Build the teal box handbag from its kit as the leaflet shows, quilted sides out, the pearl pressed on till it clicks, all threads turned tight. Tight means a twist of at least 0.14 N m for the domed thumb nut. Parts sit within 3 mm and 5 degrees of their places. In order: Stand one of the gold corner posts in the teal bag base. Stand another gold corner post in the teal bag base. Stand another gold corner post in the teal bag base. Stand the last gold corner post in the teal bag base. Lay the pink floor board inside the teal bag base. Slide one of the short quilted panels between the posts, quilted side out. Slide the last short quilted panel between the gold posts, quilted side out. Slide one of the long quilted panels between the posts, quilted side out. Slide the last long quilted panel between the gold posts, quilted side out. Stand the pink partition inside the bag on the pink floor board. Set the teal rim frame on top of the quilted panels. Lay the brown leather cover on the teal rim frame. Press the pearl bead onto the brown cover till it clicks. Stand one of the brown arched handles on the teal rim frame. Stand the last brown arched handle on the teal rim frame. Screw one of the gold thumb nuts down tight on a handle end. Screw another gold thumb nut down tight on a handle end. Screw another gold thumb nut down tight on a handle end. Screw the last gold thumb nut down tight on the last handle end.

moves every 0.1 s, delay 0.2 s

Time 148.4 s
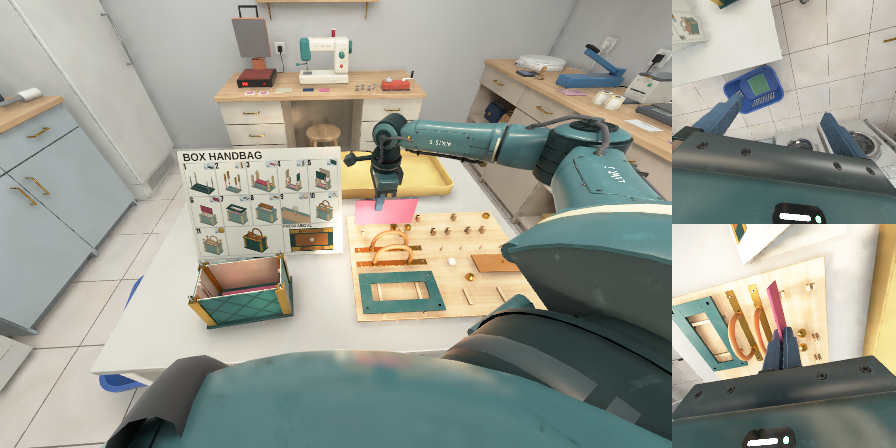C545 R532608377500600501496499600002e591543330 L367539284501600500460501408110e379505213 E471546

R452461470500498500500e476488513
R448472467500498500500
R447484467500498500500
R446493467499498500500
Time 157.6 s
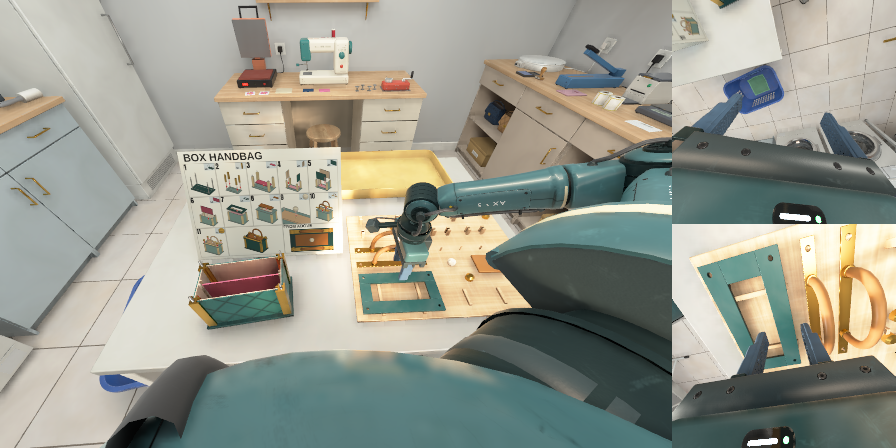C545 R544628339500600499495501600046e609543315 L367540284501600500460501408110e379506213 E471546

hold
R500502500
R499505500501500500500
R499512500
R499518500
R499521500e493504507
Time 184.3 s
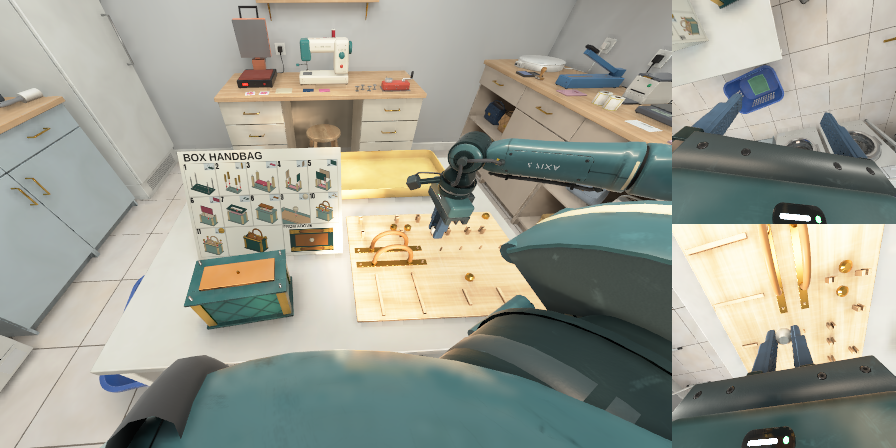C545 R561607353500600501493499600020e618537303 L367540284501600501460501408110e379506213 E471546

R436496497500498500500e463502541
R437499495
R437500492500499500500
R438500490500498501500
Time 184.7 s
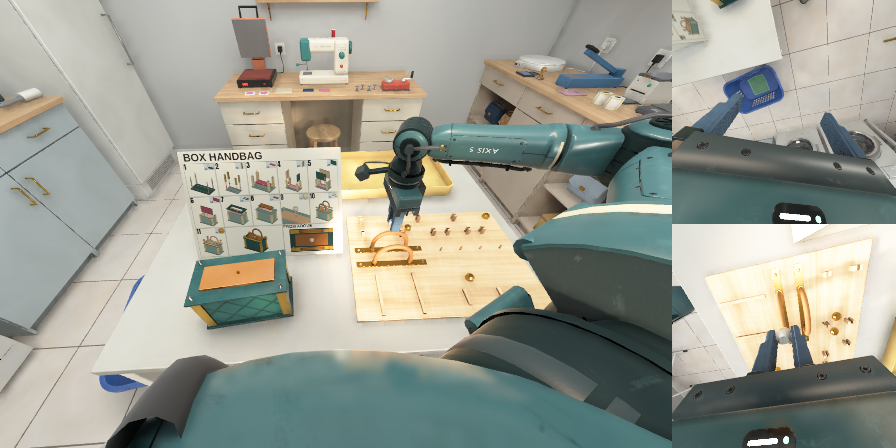C545 R534603353500600500491500600020e604538320 L367540284501600500460501408110e379506213 E471546

R438500487
R439501485500498500500
R439500483e446502520
R440500481e445501515
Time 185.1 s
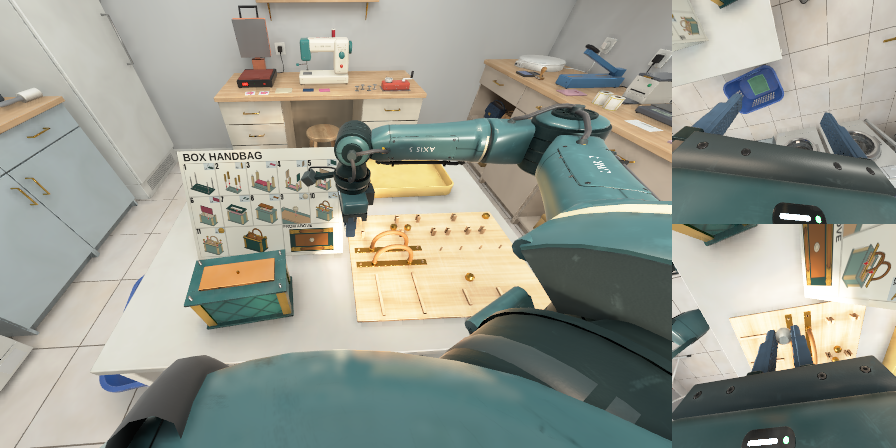C545 R508603348500600500489500599020e584541334 L367540284501600500460501408110e379506213 E471546

R441500479501498501500e444500511
R441500477
R441499475500498500500
R442498473
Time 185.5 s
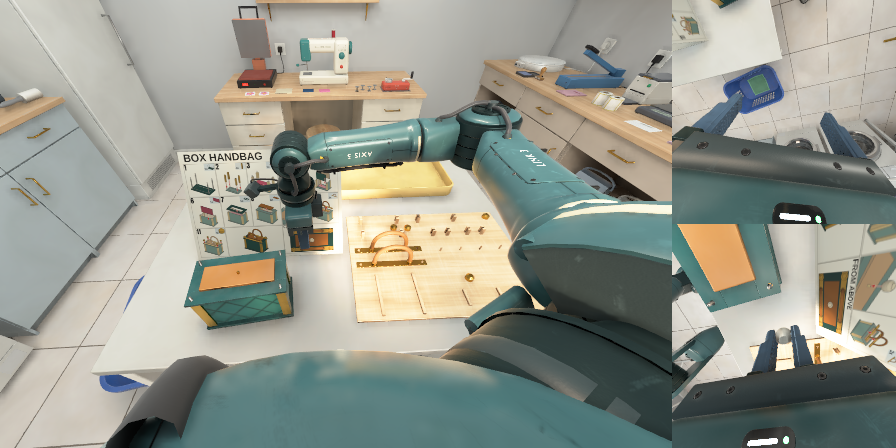C545 R482604339501600500486500599020e560542341 L367540284501600500460501408110e379506213 E471546

R448501472500498501500
R455500475
R467500482
R479500488
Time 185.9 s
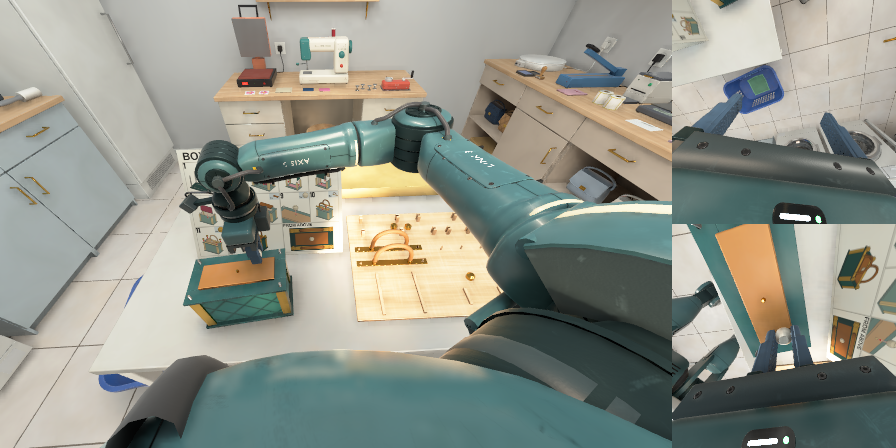C545 R459602328501600500484501599020e535542340 L367539284501600500460501408110e379505213 E471546

R490502494
R497503498
hold
hold
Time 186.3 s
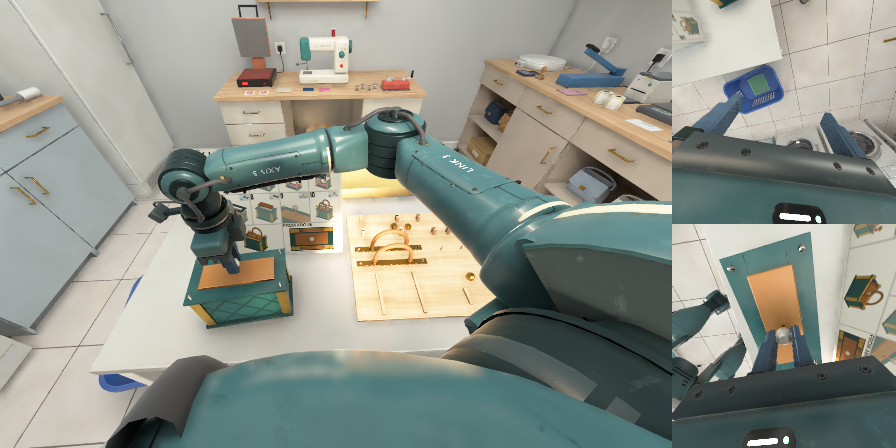C545 R451602324500600500484500599020e525542337 L367539284501600500460501408110e379505213 E471546

hold
hold
R500501500
hold
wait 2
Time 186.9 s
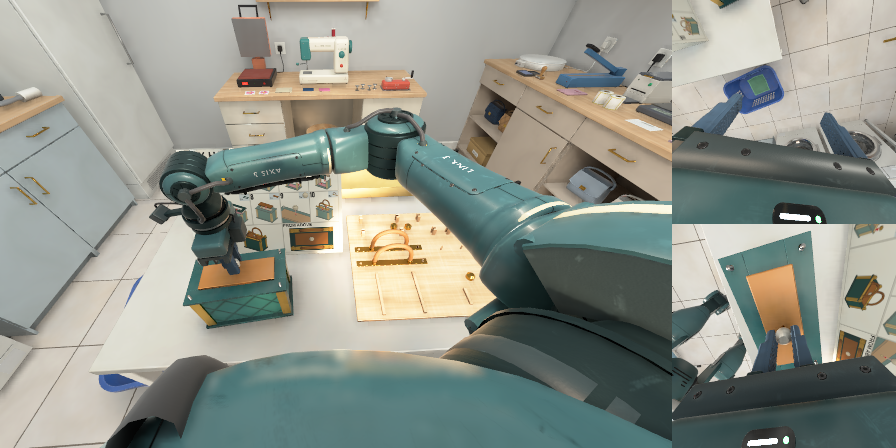C545 R451603324500600500484500599020e525543337 L367539284501600500460501408110e379505213 E471546

hold
R500501500500499500500
R500503500
R499505499
R499506499
R500506500
R500506500
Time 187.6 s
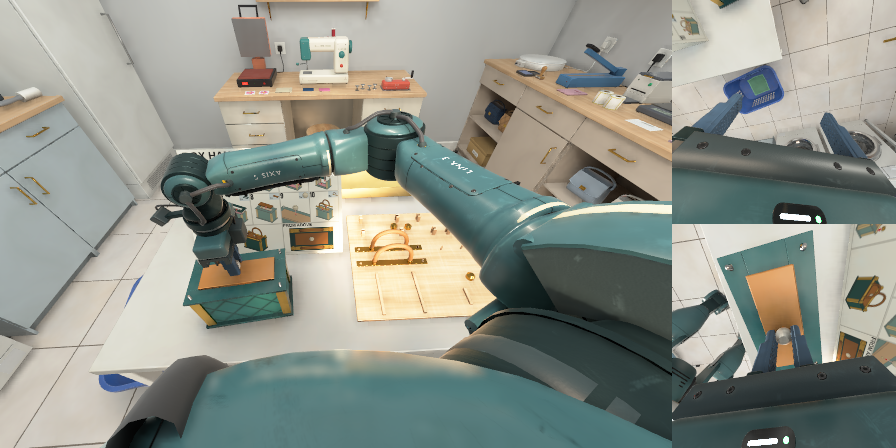C545 R451604323500600500483500599020e525543337 L367539284501600500460501408110e379505213 E471546

R500505500
R500505500
R500506500
R500507500
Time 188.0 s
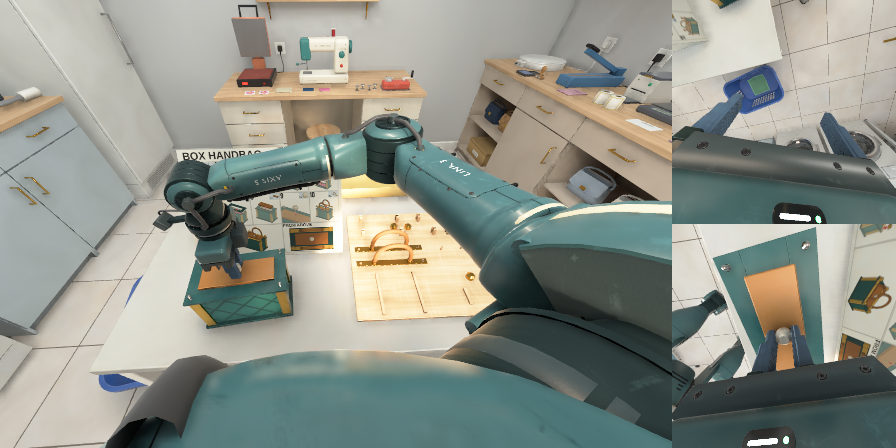C545 R451606323500600500483500599020e525545337 L367539284501600500460501408110e379505213 E471546

R500509500
R500510500
hold
R500510500
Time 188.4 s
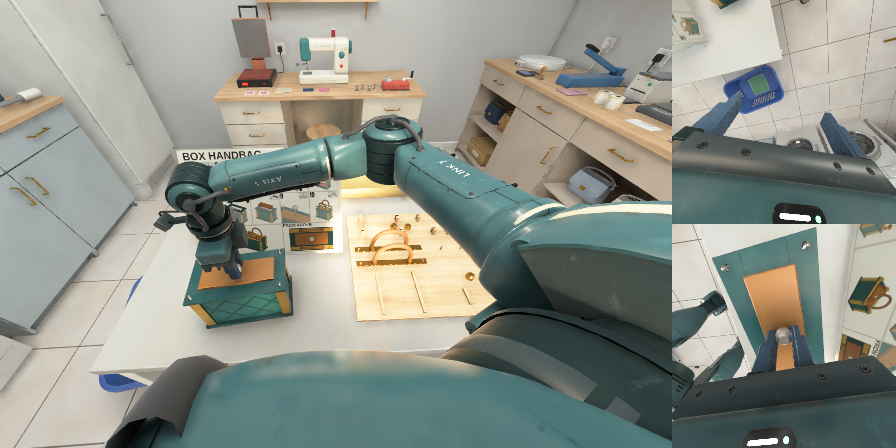C545 R451607324500600500483500599020e524545337 L367539284501600501460501408110e379505213 E471546

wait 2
R500509500
R500508500
R500505500
R500502500
R500501500
R500500500
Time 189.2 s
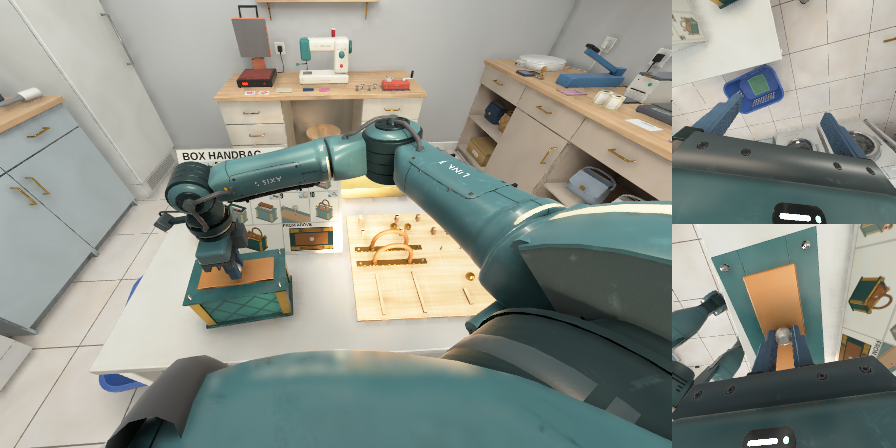C545 R451607324500600500483500599020e524545337 L367539284501600501460501408110e379505213 E471546

hold
hold
R500500500501500500514
hold
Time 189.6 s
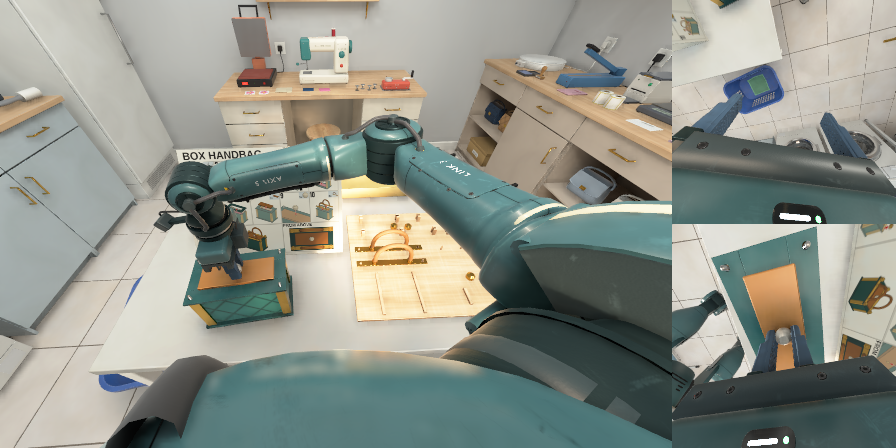C545 R451607323500600500483500599020e525545337 L367539284501600500460501408110e379505213 E471546

R500500500500500500500
hold
hold
hold
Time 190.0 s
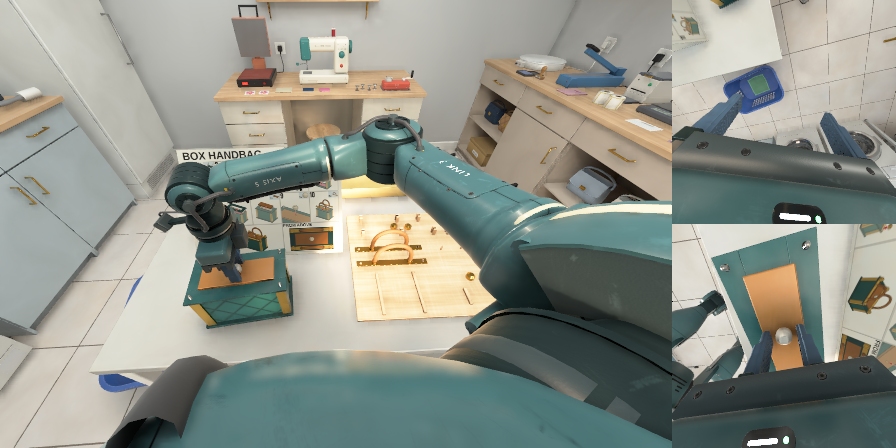C545 R451607323500600500483500599034e525545337 L367539284501600500460501408110e379505213 E471546

R500495500
R500489500
R501481501
R503478502500500500497
R510484506500501500497
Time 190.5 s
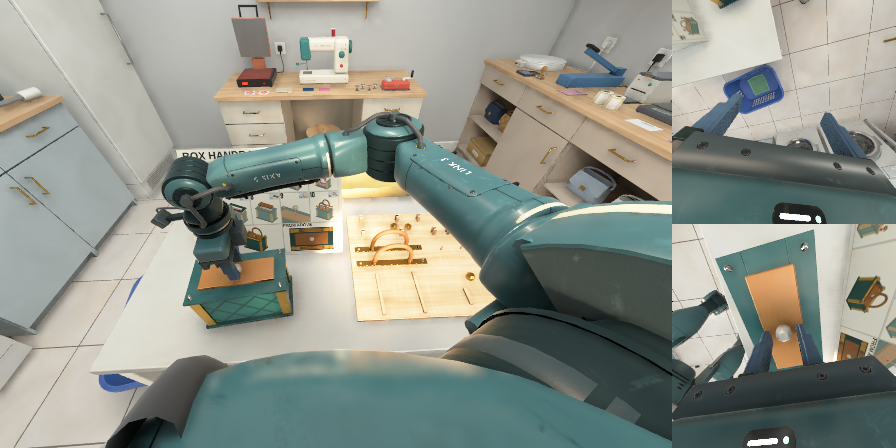C545 R451604323500600500483500599034e525544337 L367539284501600500460501408110e379505213 E471546

R520493511
R534498517
R545499522500501500500
R553500524500502500500
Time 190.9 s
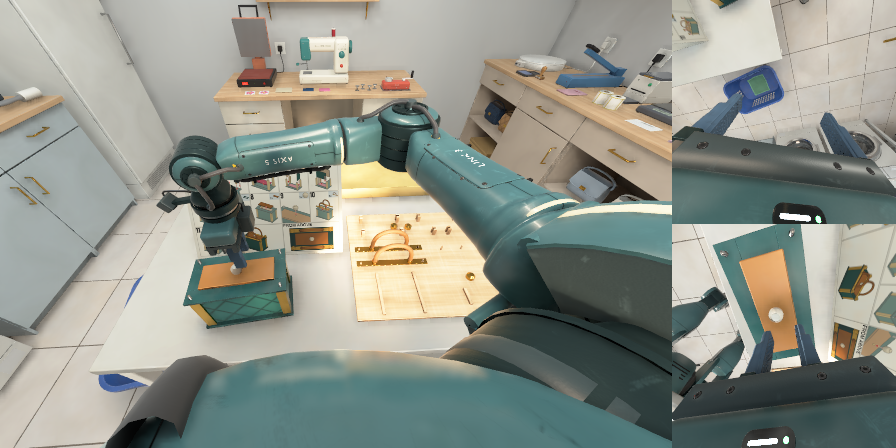C545 R457598327500600500484500599031e530541339 L367539284501600500460501408110e379505213 E471546

R556500524499503499500
R558501523
R559501522500502499500
R560500520500502500500e558494489
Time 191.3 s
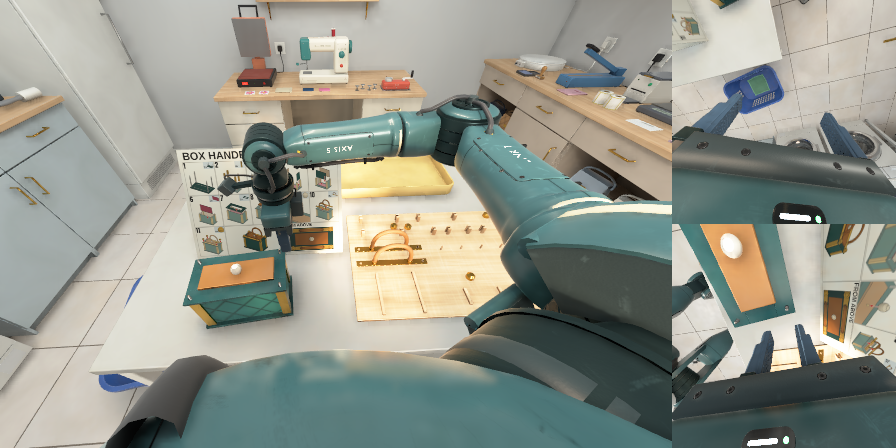C545 R479598337500600500487500599031e552540342 L367539284501600501460501408110e379505213 E471546

R560500518500502500500
R560500516500502499500
R561501515499503499500
R561500514
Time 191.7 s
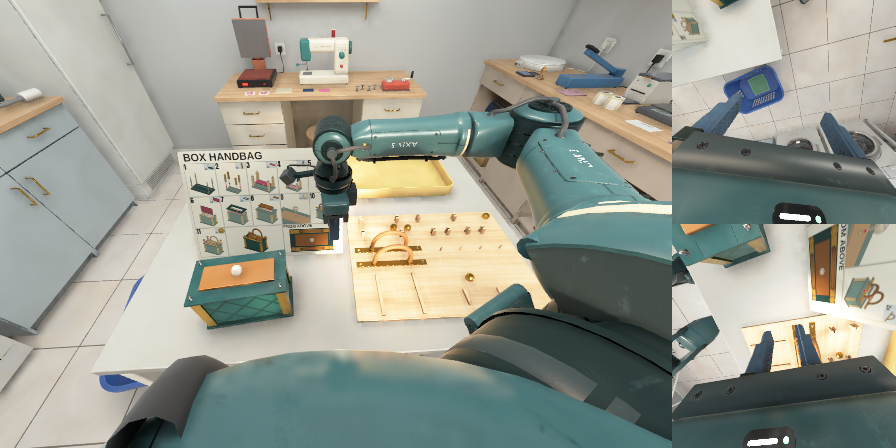C545 R505599345499600500490500599031e577539337 L367540284501600501460501408110e379506213 E471546

R560503512500502500500
R555513508500502499500
R547524506500502499500
R533533504
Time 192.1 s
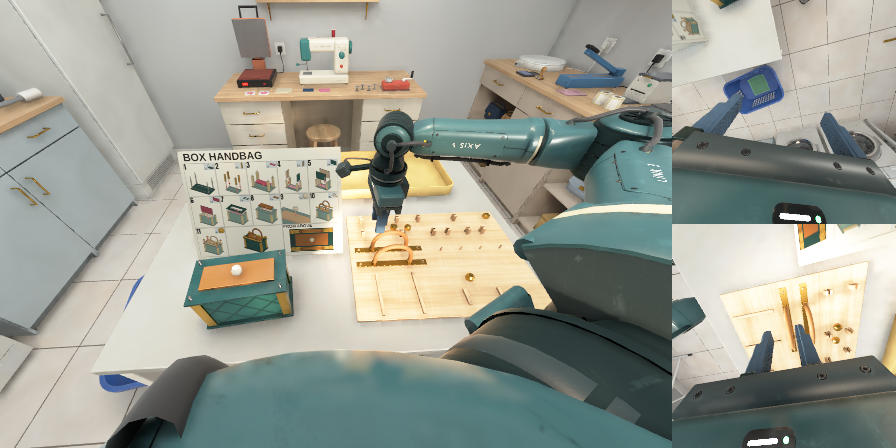C545 R530600351499600500493500600031e599539325 L367540284501600500460501408110e379506213 E471546

R519536502
R509528501
R503515501
R500506500
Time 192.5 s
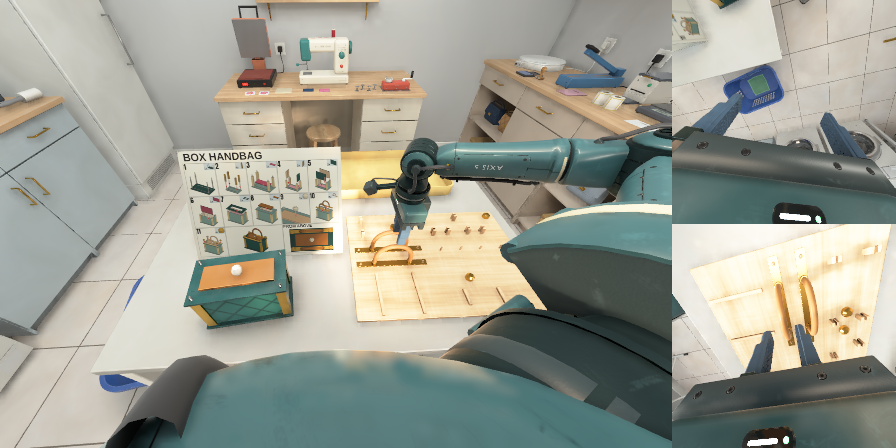C545 R543614352500600500495500600031e607540317 L367540284501600501460501408110e379506213 E471546

hold
hold
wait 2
R499503500
R498508499500501500500
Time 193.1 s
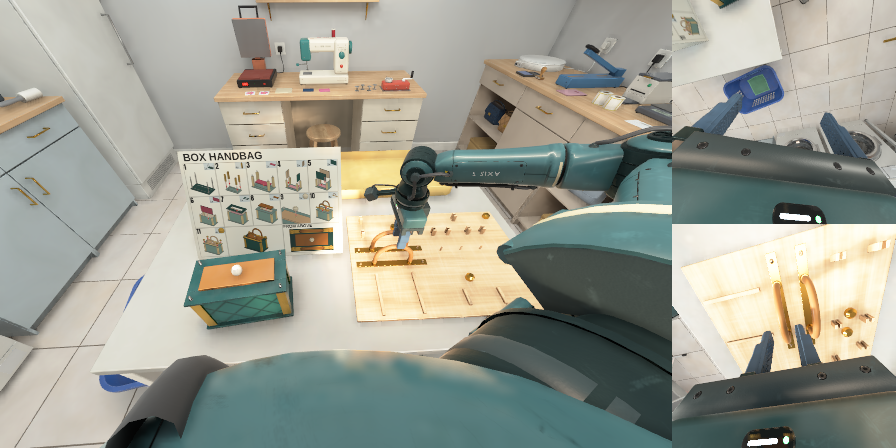C545 R543616352500600500495500600031e607541318 L367540284501600500460501408110e379506213 E471546

R499516499
R499521499
R500518499
R500511500
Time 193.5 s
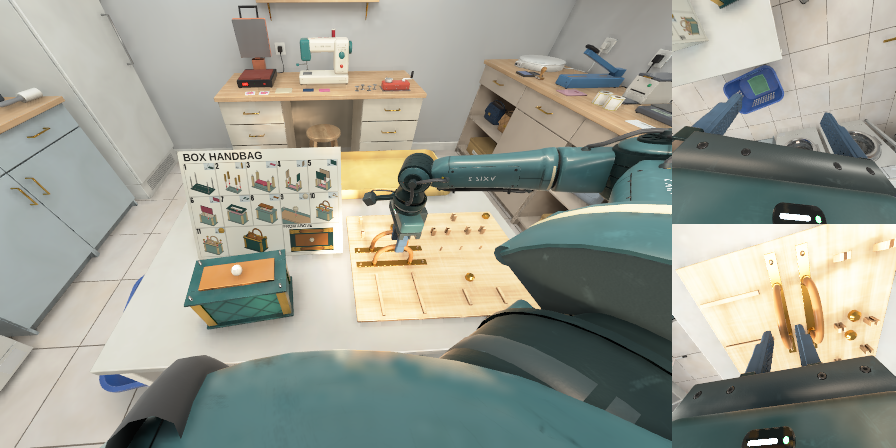C545 R543621352500600500496500600031e606542318 L367540284501600500460501408110e379506213 E471546

R500505500
hold
hold
R500499500500500500469
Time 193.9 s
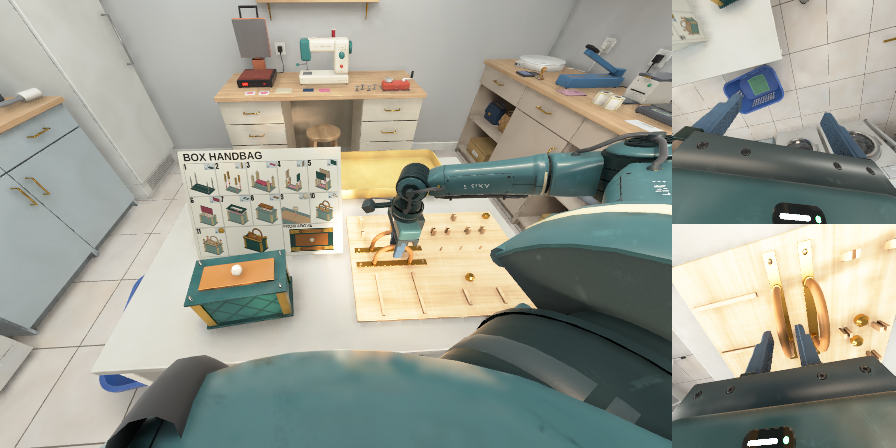C545 R542625352500600500495500600031e605544319 L367540284501600500460501408110e379506213 E471546

hold
hold
hold
hold
hold
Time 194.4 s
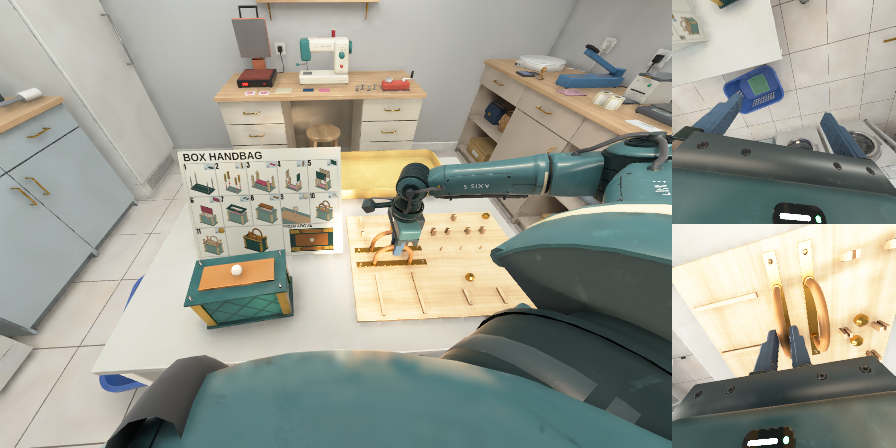C545 R542625352500600500495500600012e605544319 L367540284501600500460501408110e379506213 E471546

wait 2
R500497500
R500493500
R499482500
R498470500
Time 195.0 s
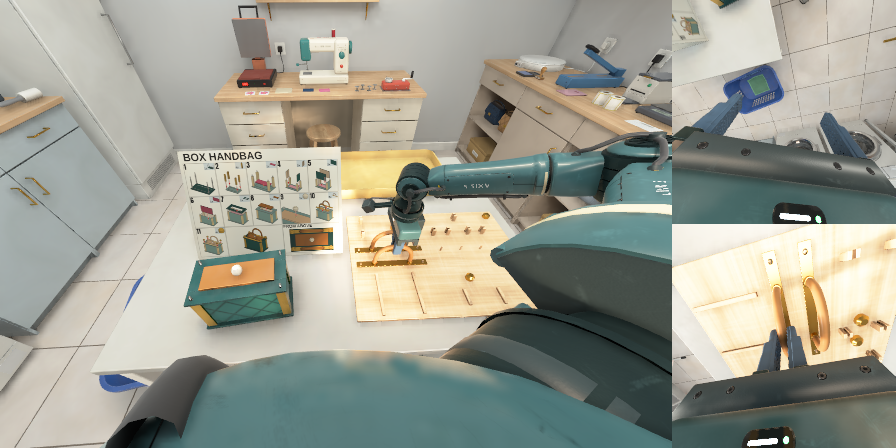C545 R543624352500600500495500600011e605543319 L367540284501600500460501408110e379506213 E471546

R492460500e502488500
R483456499
R469455498500499500500
R456455495500498500500
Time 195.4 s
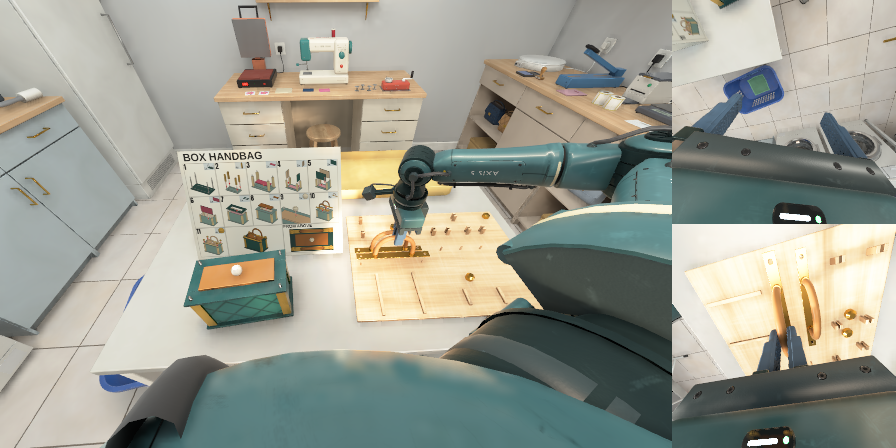C545 R541613352500600500495500600011e606540318 L367540284501600500460501408110e379505213 E471546

R446457494500498500500
R440461493500498500500
R438471492500498500500e447490531 Le500500501
R438482490500498500500e445492526
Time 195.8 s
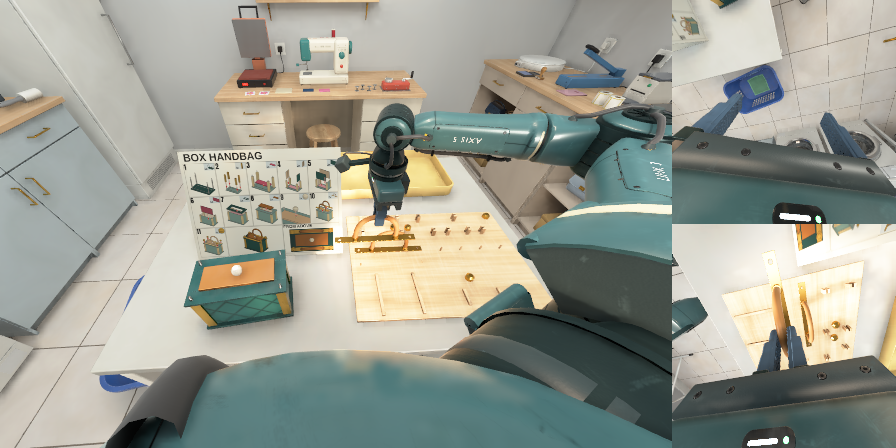C545 R524594350500600500493500600011e596538327 L367540284501600500460501408110e379506213 E471546

R438491489500497500500e443493521
R438497489
R439500488500498501500
R439501487500498501500
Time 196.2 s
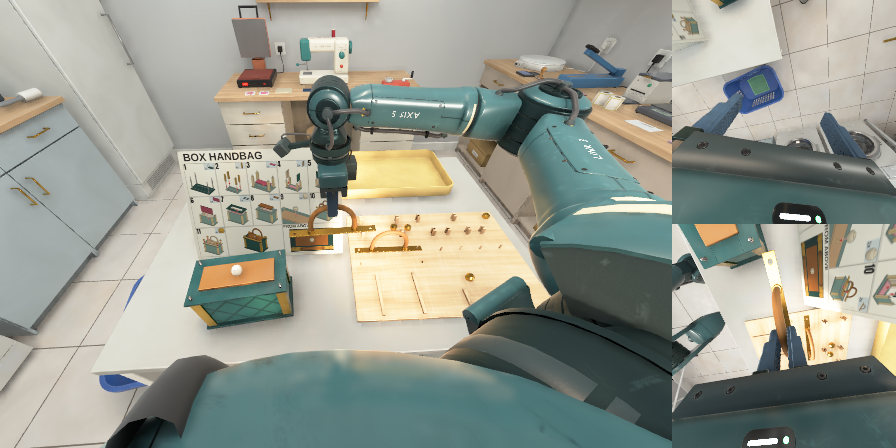C545 R498585346501600500490500599011e572534339 L367540284501600500460501408110e379506213 E471546

R439501486500497501500
R440500485501497500500
R445500486501498500500
R453501487
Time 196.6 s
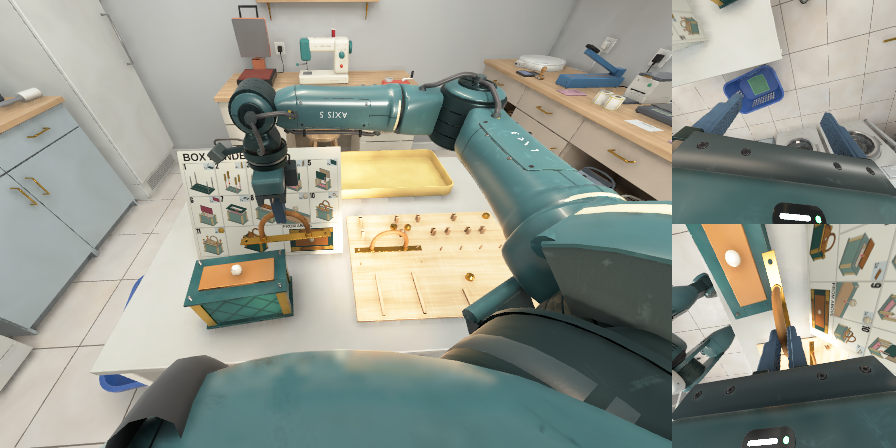C545 R472585340501600499487501599011e547534342 L367539284501600500460501408110e379505213 E471546

R466504491500499501500
R479508495
R491510498500499501500
R497511500
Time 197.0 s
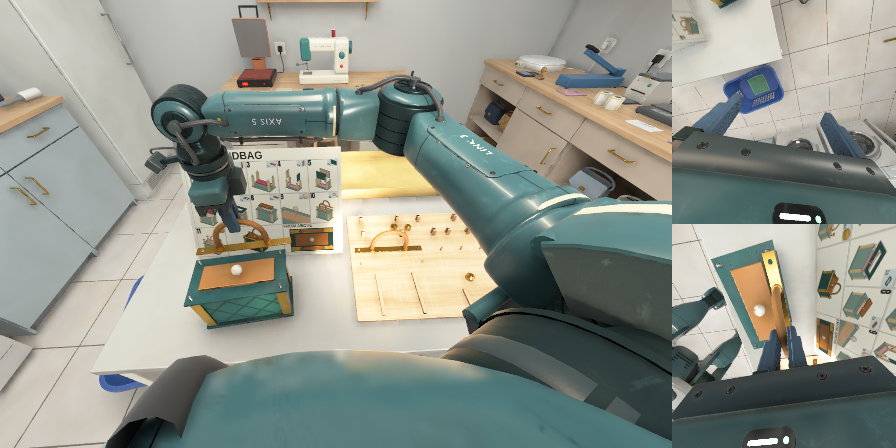C545 R452585335501600500484500599011e527534338 L367540284501600500460501408110e379505213 E471546

R500507500
hold
R500500500
hold
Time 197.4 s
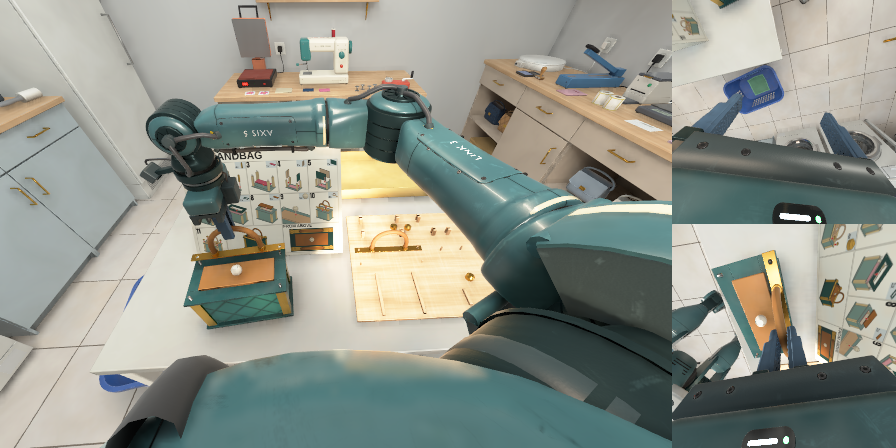C545 R449589334500600500484500599011e524536337 L367540284501600500460501408110e379505213 E471546

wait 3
R500500500
R500501500
R499502500
R499504499499501500500
R499505499
R499505499
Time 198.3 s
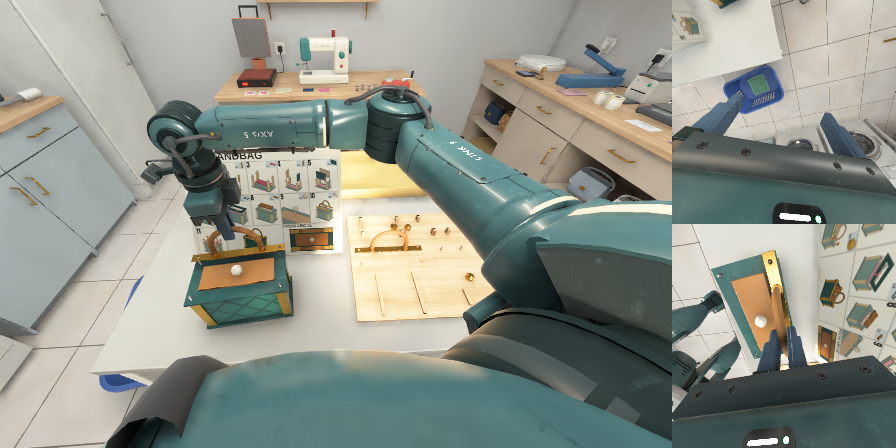C545 R449590334500600500484500599011e524536337 L367540284501600500460501408110e379506213 E471546

R499505500
R500506500
R500506500
R501506500
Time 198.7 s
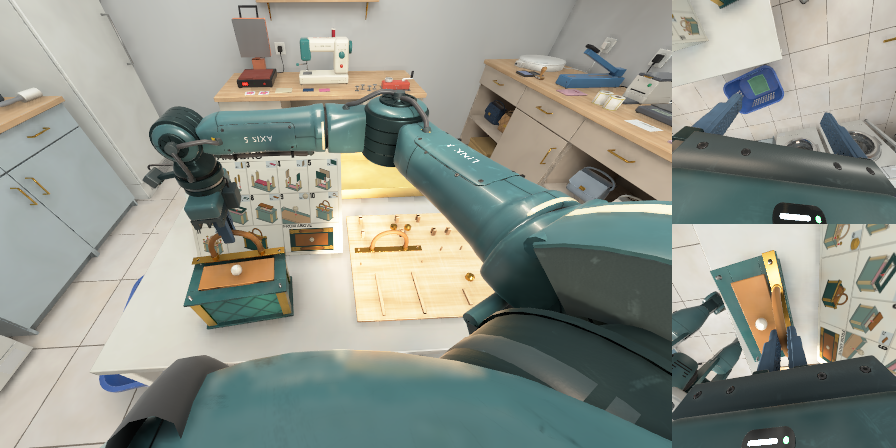C545 R449592334500600499484501599011e524537337 L367540284501600500460501408110e379506213 E471546

R500504500
R500503500
hold
hold
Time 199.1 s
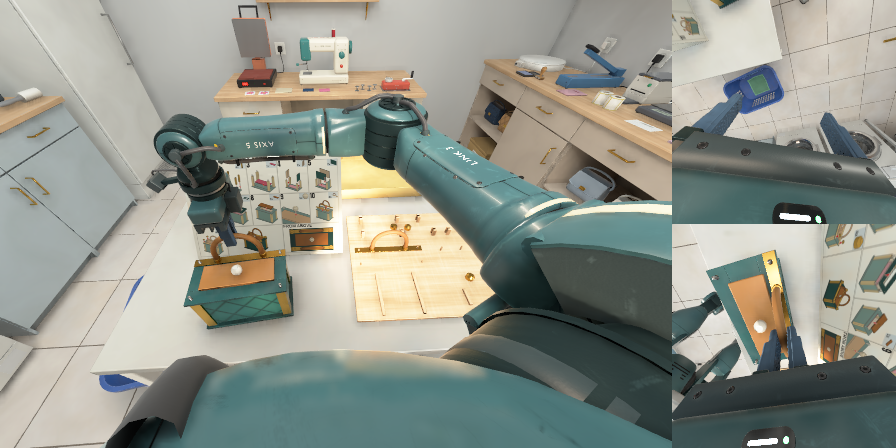C545 R449594334500600499484501599011e524538337 L367539284501600500460501408110e379505213 E471546

R500500500
hold
hold
hold
R500500500500500500515
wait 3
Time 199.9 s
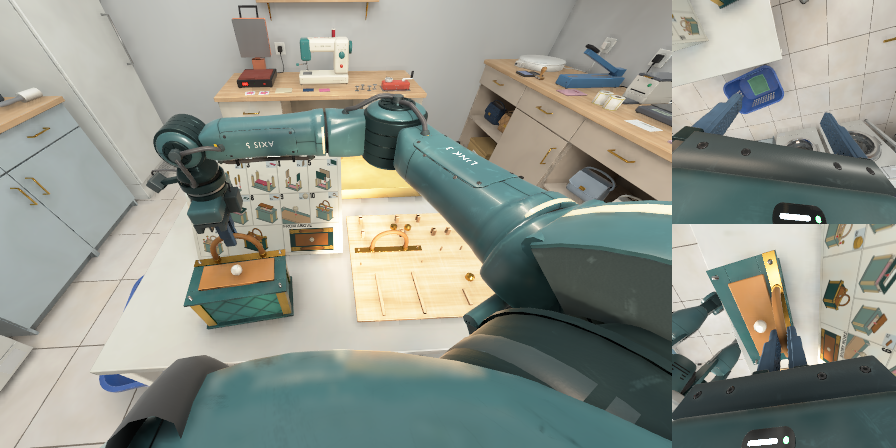C545 R449594334500600499484501599015e524538337 L367540284501600500460501408110e379506213 E471546

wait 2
R500497500
R500492500
R500482500
R501475500
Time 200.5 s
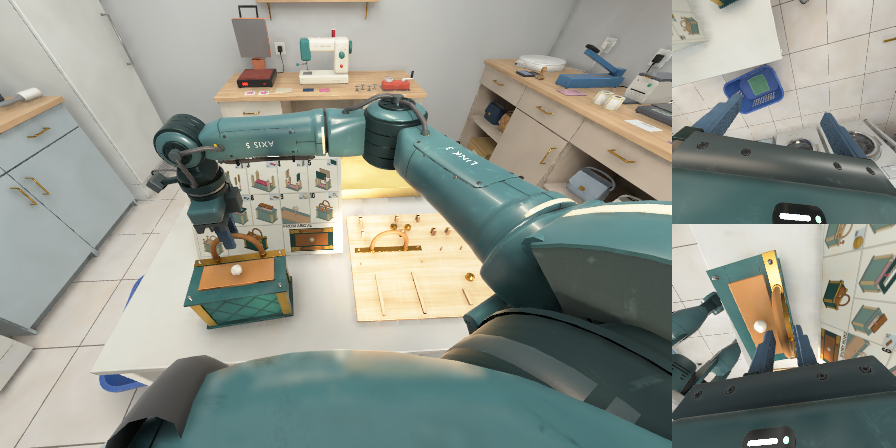C545 R449594334500600499484501599026e524538337 L367540284501600500460501408110e379506213 E471546

R506479502
R514488504500500499506
R526496509500501499500
R537499513
